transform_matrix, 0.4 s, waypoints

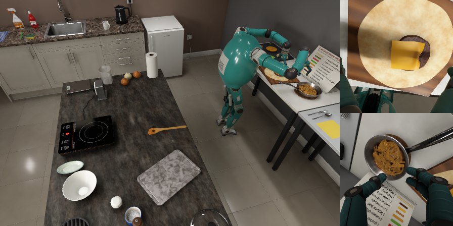R 411 -374 1055, 32 -11 -94, -68 67 -31, 40, tips 0 -29 146, 12 28 147, -12 28 146. L 392 -55 948, 0 0 -100, 22 -98 0, 126, tips 0 102 125, 12 -103 129, -12 -103 129. Base. Camera -1049 -1829 2151, 11 71 -69, 99 -16 0
right matrix: -0.664 -0.678 0.317 0.411 -0.736 0.668 -0.113 -0.374 -0.135 -0.308 -0.942 1.055; gripper: 0.040; thumb: 0.000 -0.029 0.146; index: 0.012 0.028 0.147; middle: -0.012 0.028 0.146
left matrix: 0.976 0.218 0.001 0.392 0.218 -0.976 -0.002 -0.055 0.000 0.002 -1.000 0.948; gripper: 0.126; thumb: 0.000 0.102 0.125; index: 0.012 -0.103 0.129; middle: -0.012 -0.103 0.129
base: 0.000 0.000 0.000

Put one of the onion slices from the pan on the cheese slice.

right matrix: -0.663 -0.678 0.317 0.411 -0.736 0.667 -0.113 -0.374 -0.135 -0.308 -0.942 1.055; gripper: 0.072; thumb: 0.000 -0.051 0.150; index: 0.012 0.050 0.150; middle: -0.012 0.049 0.150
left matrix: 0.976 0.218 -0.001 0.392 0.218 -0.976 0.001 -0.055 -0.001 -0.001 -1.000 0.948; middle: -0.012 -0.102 0.129
